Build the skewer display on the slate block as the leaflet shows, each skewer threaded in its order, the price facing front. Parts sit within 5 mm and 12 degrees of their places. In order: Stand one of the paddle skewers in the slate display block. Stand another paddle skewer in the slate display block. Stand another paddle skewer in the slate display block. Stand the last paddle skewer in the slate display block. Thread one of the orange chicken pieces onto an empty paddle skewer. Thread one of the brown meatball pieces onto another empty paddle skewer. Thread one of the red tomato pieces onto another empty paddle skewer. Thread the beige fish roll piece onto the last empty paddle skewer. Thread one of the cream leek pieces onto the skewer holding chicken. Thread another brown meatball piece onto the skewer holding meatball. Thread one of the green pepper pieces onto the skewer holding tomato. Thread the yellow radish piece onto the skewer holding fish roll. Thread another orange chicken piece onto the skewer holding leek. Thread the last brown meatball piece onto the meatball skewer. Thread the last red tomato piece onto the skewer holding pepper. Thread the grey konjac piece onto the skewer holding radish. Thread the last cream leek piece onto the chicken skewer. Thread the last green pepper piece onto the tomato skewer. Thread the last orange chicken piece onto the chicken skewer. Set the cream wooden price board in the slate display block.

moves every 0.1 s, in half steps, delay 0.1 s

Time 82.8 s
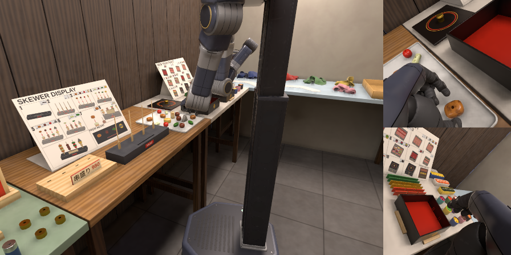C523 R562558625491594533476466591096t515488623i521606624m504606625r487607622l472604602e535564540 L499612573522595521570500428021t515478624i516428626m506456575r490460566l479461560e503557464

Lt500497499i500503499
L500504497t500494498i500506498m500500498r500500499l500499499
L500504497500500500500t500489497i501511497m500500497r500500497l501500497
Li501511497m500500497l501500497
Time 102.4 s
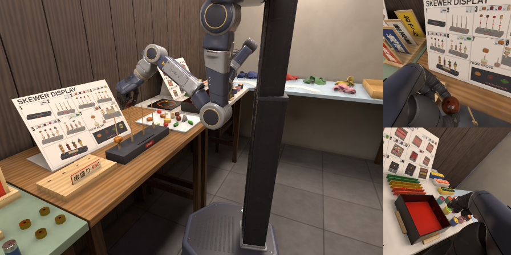C523 R562558625491594533476466591096t515488623i521606624m504606625r487607622l472604602e535564540 L433566477491595530595500530013t516472624i515434625m507455563r489457556l478458551e518564437

hold
L501500501499500501500
L500502506499500504500
L498504516497500508500
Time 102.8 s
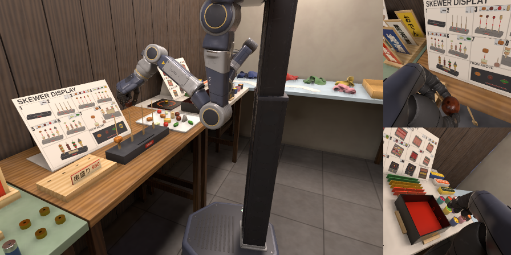C523 R562558625491594533476466591096t515488623i521606624m504606625r487607622l472604602e535564540 L432566477490595529595501530013t516472624i515434625m507455563r489457556l478458551e518564437

L498506524494500514500
L497506525494500514500
L498504518496500510500
L500504511497500506500
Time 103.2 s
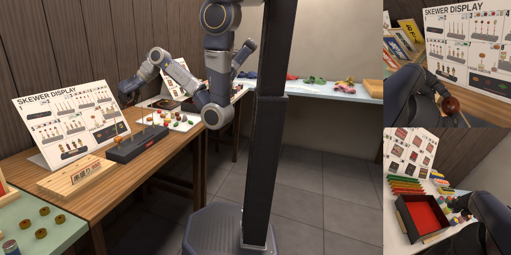C523 R562558625491594533476466591096t515488623i521606624m504606625r487607622l472604602e535564540 L431567482482595526595510530013t516472624i515434625m507455563r489457556l478458551e519564436

L500508503
L501510499
L501510496
L501510499
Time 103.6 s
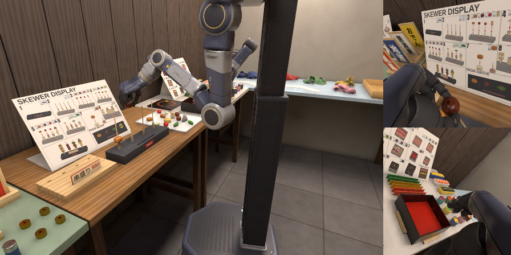C523 R562558625491594533476466591096t515488623i521606624m504606625r487607622l472604602e535564540 L431569483480595524595512530013t516472624i515434625m507455563r489457556l478458551e520564436

L501512499
L501514499
L501516499
L501518499
